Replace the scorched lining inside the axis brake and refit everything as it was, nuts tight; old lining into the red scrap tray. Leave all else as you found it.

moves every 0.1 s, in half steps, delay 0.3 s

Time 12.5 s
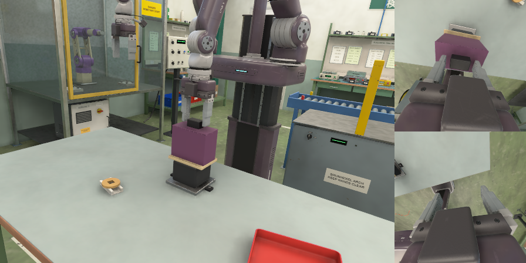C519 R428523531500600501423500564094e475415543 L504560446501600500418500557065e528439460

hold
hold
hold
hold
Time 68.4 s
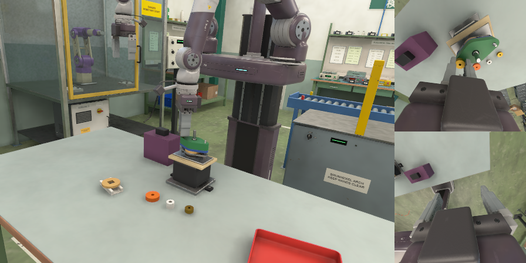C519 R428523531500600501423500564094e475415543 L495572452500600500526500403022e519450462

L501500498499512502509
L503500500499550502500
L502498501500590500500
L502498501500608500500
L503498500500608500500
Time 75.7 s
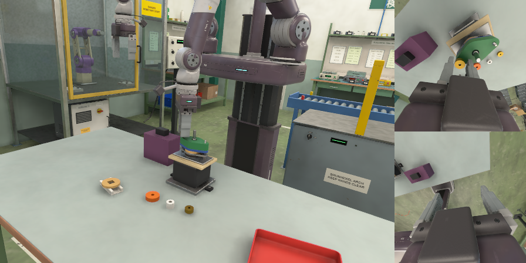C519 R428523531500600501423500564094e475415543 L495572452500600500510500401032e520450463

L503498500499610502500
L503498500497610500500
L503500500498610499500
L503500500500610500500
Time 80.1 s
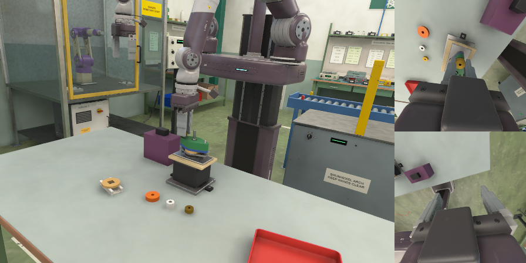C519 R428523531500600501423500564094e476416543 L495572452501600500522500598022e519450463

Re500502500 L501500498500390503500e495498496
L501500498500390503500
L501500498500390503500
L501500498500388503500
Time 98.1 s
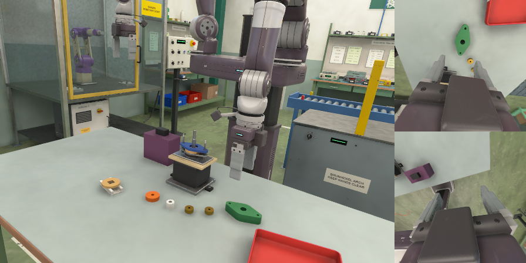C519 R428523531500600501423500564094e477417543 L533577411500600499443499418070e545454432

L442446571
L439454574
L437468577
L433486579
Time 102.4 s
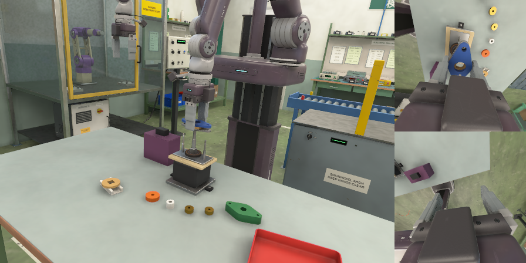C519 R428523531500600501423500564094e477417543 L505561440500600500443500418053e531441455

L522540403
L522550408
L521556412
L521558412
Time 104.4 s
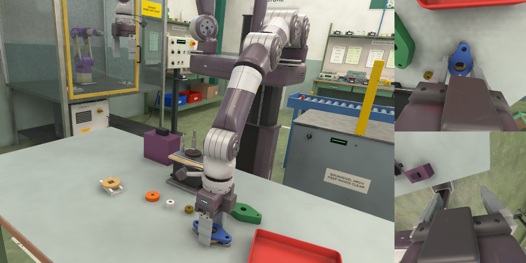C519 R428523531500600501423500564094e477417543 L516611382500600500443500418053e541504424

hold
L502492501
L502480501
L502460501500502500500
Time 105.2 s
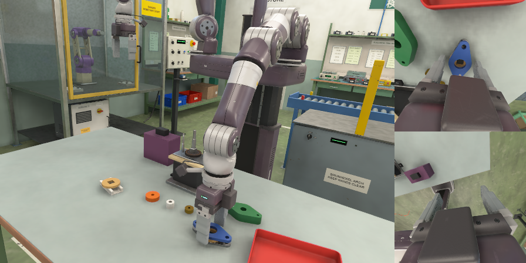C519 R428523531500600501423500564094e477417543 L516605382500600500442500418070e540494423

L490416555501514498500
L486428573501514498500
L485436584501514498500
L486444586503514500500
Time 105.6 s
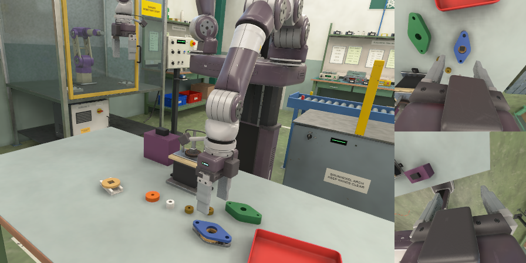C519 R428523531500600501423500564094e477417543 L515586387499600499436499423070e539472426

L485444587503514500500
L484446589503512500500
L484446592503512500500
L483452593503514500500
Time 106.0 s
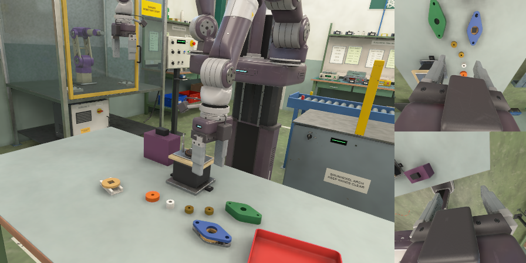C519 R428523531500600501423500564094e477417543 L512573405500600499428499431070e536455437

L483462596501514498500
L483478599501512498500
L482492600502512501500
Re500502500 L483516586502512501500e468498538
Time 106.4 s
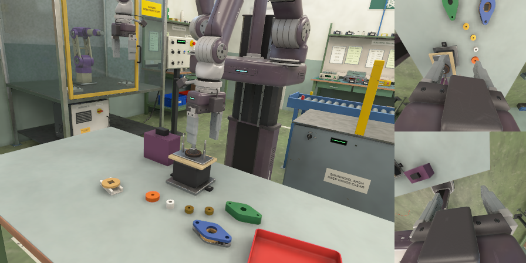C519 R428523531500600501423500564094e477417543 L508562424500600499422499438070e533443450

L490542558503512500500
L497552530503510500500
L500542510502508501500
L502524504
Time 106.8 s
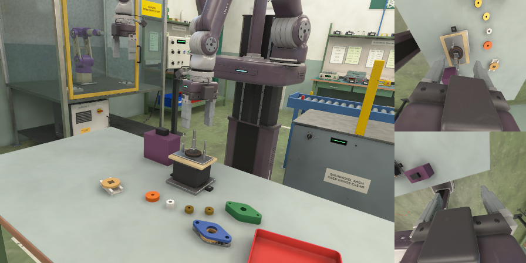C519 R428523531501600501423500564094e477417543 L504563443500600499416499445070e527443458

L503508502
hold
hold
hold
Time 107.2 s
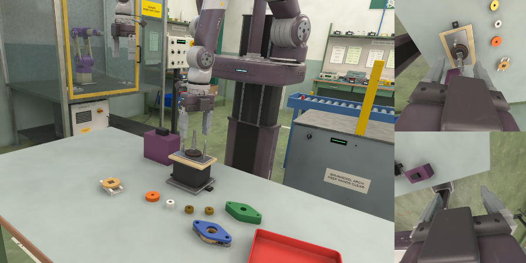C519 R428523531500600501423500564094e477417543 L503571446500600500414500449070e524448458

hold
L501508498
L503518500
L503530500
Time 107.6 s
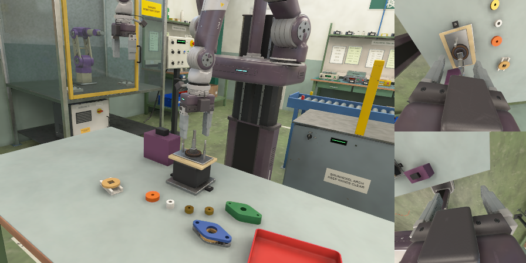C519 R428523531500600501423500564094e477417543 L504571446500600500414500449070e524448458

L502538501
L502544501
L503542500
L503534500
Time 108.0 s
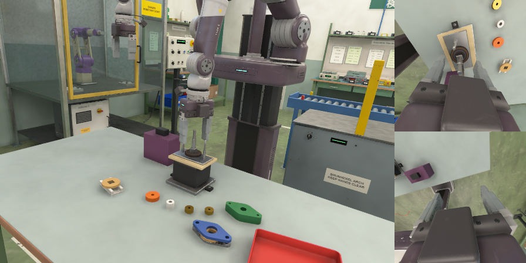C519 R428523531500600501423500564094e477417543 L503577446500600500414500449070e522453456

L503522500
L502510501
hold
hold
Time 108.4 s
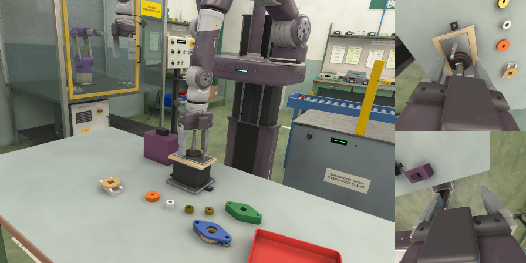C519 R428523531500600501423500564094e477417543 L503585446500600500414500449070e520460455

L503498500500500500476
hold
hold
hold
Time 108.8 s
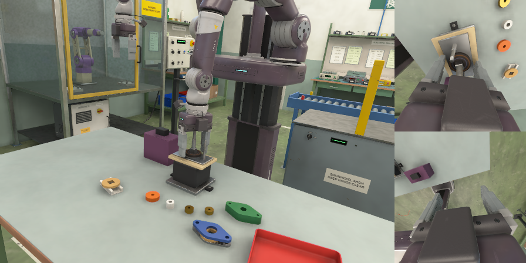C519 R428523531500600501423500564094e477417543 L503585446500600500414500449055e519461455

hold
L502498501500500500493
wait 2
L503484500
L503468500
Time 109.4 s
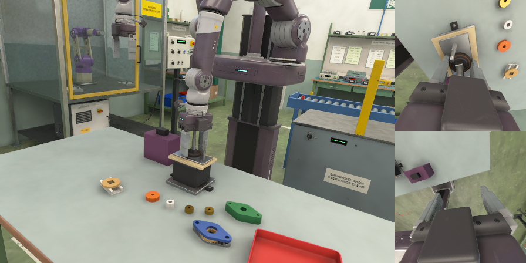C519 R428523531500600501423500564094e477417543 L503585446500600500414500449052e519461455

L503450500
L503438500
L503430500
L506432499
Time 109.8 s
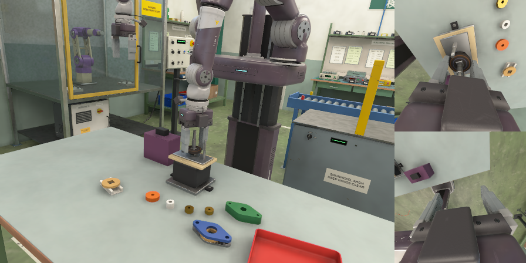C519 R428523531500600501423500564094e477417543 L503579446500600500414500449052e521455456

L510438490500504500500
L519450476500508500500
L538470448501514498500
L553488422501520498500
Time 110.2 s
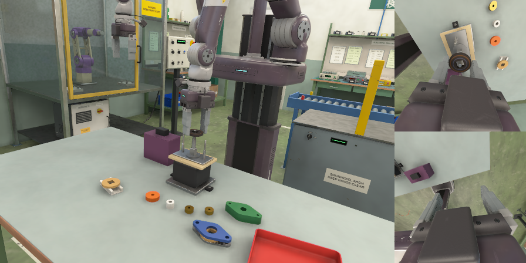C519 R428523531500600501423500564094e477417543 L504565445499600500413499450052e527443458

L560504410498524499500
L563516407498526499500
L560528410498526499500
L559536414497526500500
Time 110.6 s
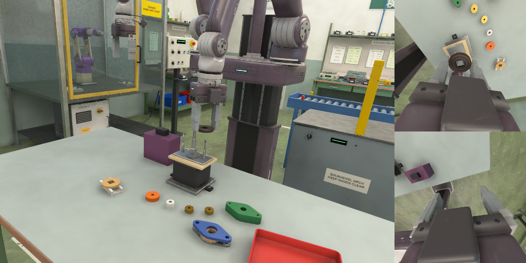C519 R428523531500600501423500564094e477417543 L514562430500600501407500463052e536441449

L559542414497528500500
L557542415496526499500
L557544415497526498500
L558546416498526499500
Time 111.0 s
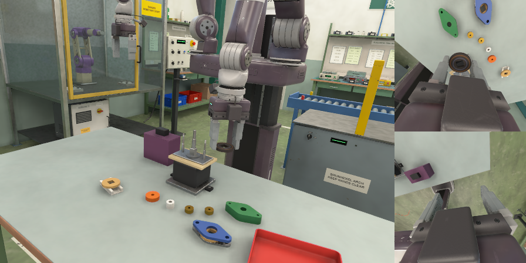C519 R428523531500600501423500564094e477417543 L526569411499600501402500482052e543449436

L558546416497526500500
L558544416497526500500
L558544416498526499500
L557546415497526498500
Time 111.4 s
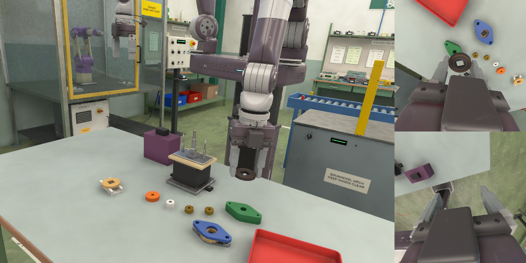C519 R428523531500600501423500564094e477417543 L538579392499600501400499502052e552461424

L554548418496528499500
L552552424497530500500
L539566444498526499500
L524578466498520499500
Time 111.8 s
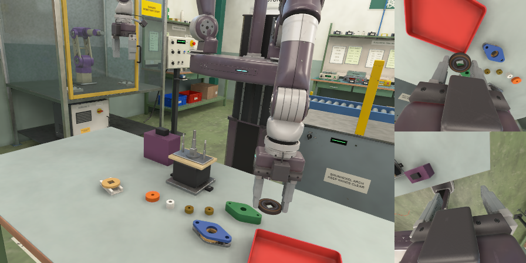C519 R428522531500600501423500564094e477417543 L550589374500600501402500522052e561477416

L512572484
L502556497
L499538502
L499522504497500500500
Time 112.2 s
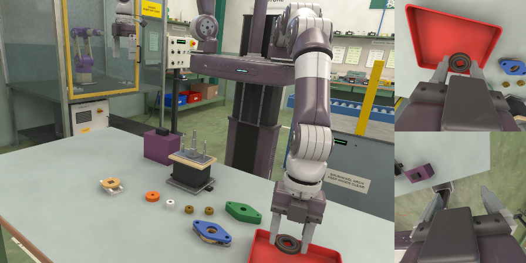C519 R428522531500600501423500564094e477417543 L556604365500600502407499536052e565498414

L500510503
hold
hold
hold
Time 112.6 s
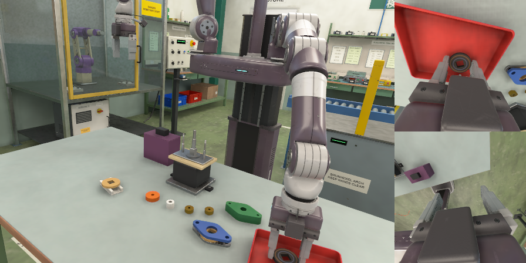C519 R428522531500600501423500564094e477417543 L555610365500600500407500536052e565505415

hold
L499500502500500500513
hold
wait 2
L502490501
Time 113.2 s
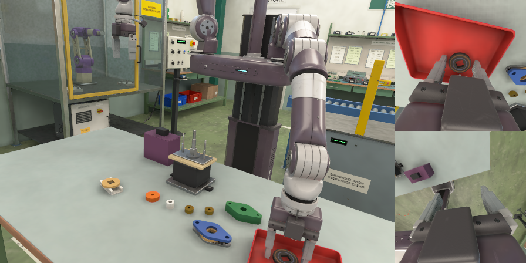C519 R428523531500600501423500564094e477417543 L555610365500600500407500536065e565505415

L502478501
L502458501
L500434503
L500412503
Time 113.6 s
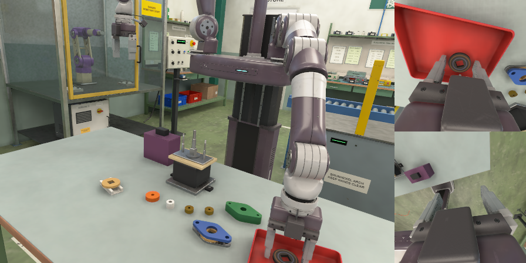C519 R428522531500600501423500564094e477417543 L555608365500600500407500536065e565503415

L500398503
L502392504
L502392504
L500398503
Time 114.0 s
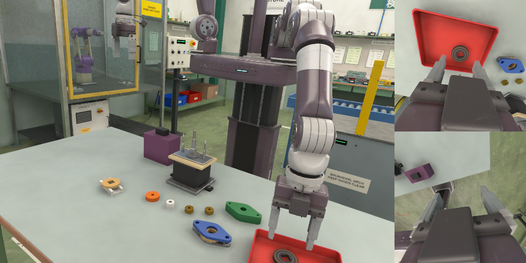C519 R428523531500600501423500564094e477417543 L555591365500600499407500536065e565484413

L500404500
L502422501
L500446503
L500470503
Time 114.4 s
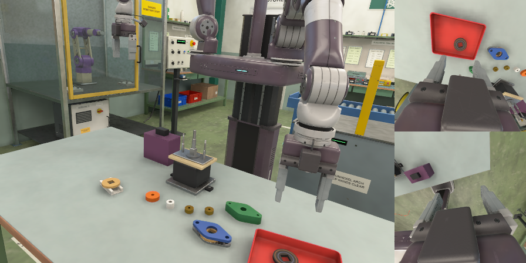C519 R428523531500600501423500564094e477417543 L555570365500600500407500536065e565466416

L502488501
L502496501
hold
hold
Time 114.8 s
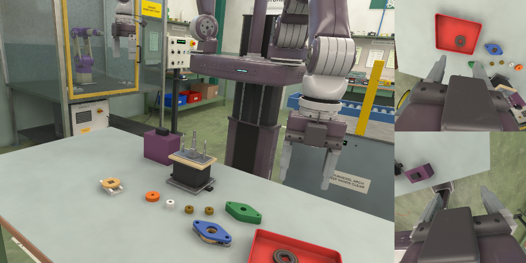C519 R428523531500600501423500564094e477417543 L555562365500600500407500536065e566460418

hold
L500498503
L499498504
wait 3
B501498495
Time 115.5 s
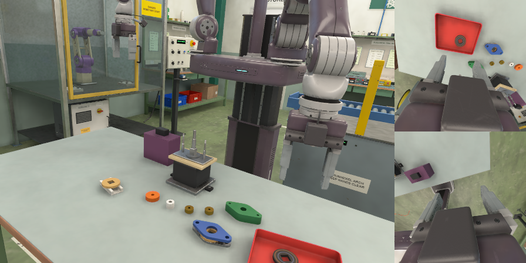C519 R428522531500600501423500564094e477417543 L555562365500600500407500536065e566460418

B503492482
B506484464
B508478449
B509474441
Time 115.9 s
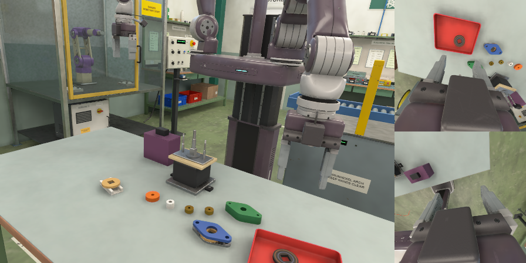C519 R427522534500600501425499566094e476417546 L551562365499600501408499538065e561460418

B509474441
B507478450
B505485463
B503493482
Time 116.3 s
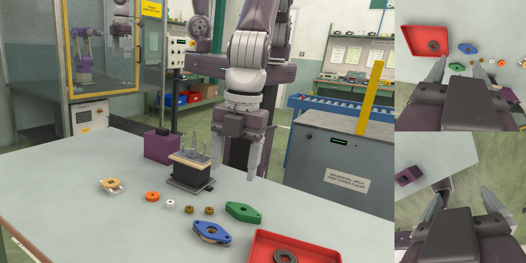C519 R417523559501600501436500577094e469417562 L511562373500600500415500553065e532460422

hold
hold
hold
hold
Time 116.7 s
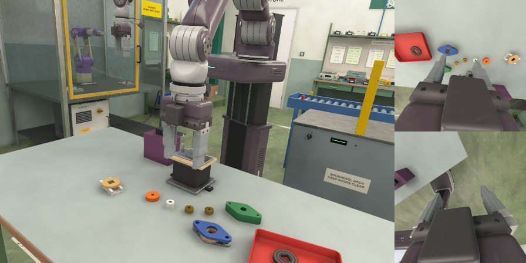C519 R416523570501600501442500581094e467417569 L497562378500600500419500559065e521460425

hold
hold
hold
hold
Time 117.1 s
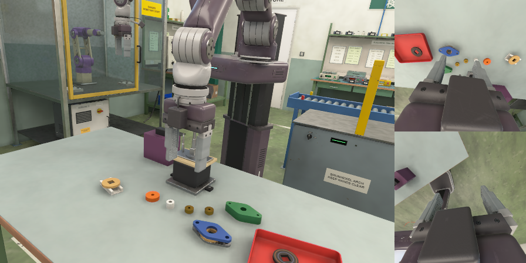C519 R416523570501600501442500581094e467417569 L498562377500600500419500558065e521460425

L494498508500498500512
L482498519500494500500
L466496537500488500500
L451494550500484500500
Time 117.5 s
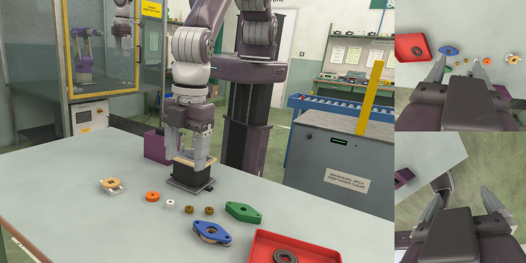C519 R417522570501600501442500581094e467417569 L497562378500600500418500558067e521460426

L437500560500480500500
L431508568499476502500
L431520568499476502500
L434532568502476501500
